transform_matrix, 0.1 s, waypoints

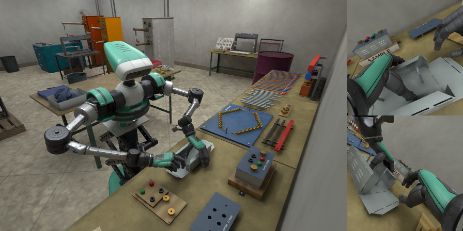R 580 -132 64, 43 45 -79, 57 54 62, 28, tips 15 27 124, 24 70 125, 6 70 124, -10 40 66, -21 39 59. L 588 -3 22, 14 -29 -95, -99 0 -14, 96, tips 15 15 122, 21 -106 124, 4 -106 126, -12 -107 122, -28 -104 102. Base. Camera 1019 -651 721, -59 65 -48, 75 66 -1
right matrix: -0.703 0.568 0.429 0.580 0.711 0.543 0.446 -0.132 0.021 0.619 -0.785 0.064; gripper: 0.028; thumb: 0.015 0.027 0.124; index: 0.024 0.070 0.125; middle: 0.006 0.070 0.124; ring: -0.010 0.040 0.066; little: -0.021 0.039 0.059
left matrix: -0.039 -0.990 0.139 0.588 -0.958 -0.003 -0.288 -0.003 0.285 -0.144 -0.948 0.022; gripper: 0.096; thumb: 0.015 0.015 0.122; index: 0.021 -0.106 0.124; middle: 0.004 -0.106 0.126; ring: -0.012 -0.107 0.122; little: -0.028 -0.104 0.102
base: 0.000 0.000 0.000

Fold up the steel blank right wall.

right matrix: -0.831 0.435 0.347 0.568 0.556 0.651 0.517 -0.151 -0.001 0.622 -0.783 0.053; gripper: 0.033; thumb: 0.015 0.023 0.124; index: 0.024 0.071 0.125; middle: 0.006 0.071 0.125; little: -0.021 0.039 0.060
left matrix: -0.044 -0.983 0.181 0.591 -0.960 -0.009 -0.281 -0.003 0.277 -0.186 -0.943 0.006; gripper: 0.090; thumb: 0.013 0.006 0.123; little: -0.028 -0.105 0.102
